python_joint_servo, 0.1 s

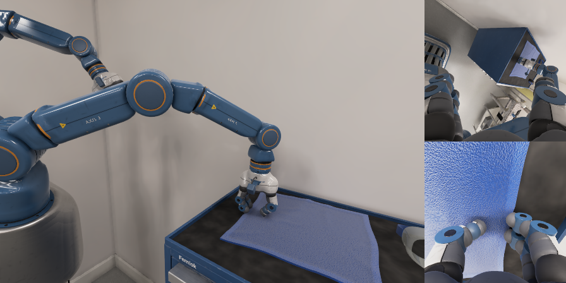R joints 40 47 -6 56 -10 64 -135, 455 -587 983, 1 4 -100, -9 100 3, 27, tips 0 -25 115, 15 25 117, -15 25 117. L joints -58 10 -15 114 4 39 164, 338 -115 1262, 23 -52 -82, 50 -66 56, 115, tips 0 72 116, 15 -71 117, -15 -71 117. Torso joints 246. Camera -102 -807 1305, 81 55 -21, 57 -82 2
right.servo_j([0.693, 0.823, -0.101, 0.986, -0.167, 1.120, -2.359])
right.gripper.move(0.027)
right.move_thumb(0.000, -0.025, 0.115)
right.move_index(0.015, 0.025, 0.117)
right.move_middle(-0.015, 0.025, 0.117)
left.servo_j([-1.020, 0.167, -0.267, 1.988, 0.062, 0.681, 2.854])
left.gripper.move(0.115)
left.move_thumb(0.000, 0.072, 0.116)
left.move_index(0.015, -0.071, 0.117)
left.move_middle(-0.015, -0.071, 0.117)
torso.move(0.246)

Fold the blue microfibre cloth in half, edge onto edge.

right.servo_j([0.688, 0.781, -0.106, 1.082, -0.161, 1.089, -2.329])
right.gripper.move(0.033)
right.move_thumb(0.000, -0.030, 0.117)
left.servo_j([-1.022, 0.168, -0.266, 1.986, 0.061, 0.683, 2.856])
